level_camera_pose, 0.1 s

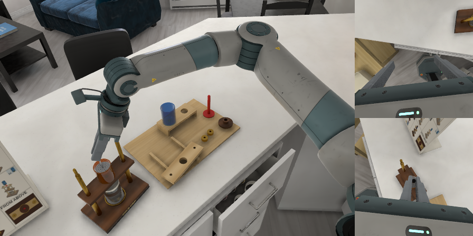R -263 577 466, -46 88 -11, -23 0 97, 12. L -373 553 84, 0 100 0, 54 0 84, 128. Base. Camera 829, -5 70 71, 100 7 0
R434644367454588489477500597012 L407638271500600500554500584128 B500500500

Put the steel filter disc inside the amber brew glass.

R434652366454588489477500597008
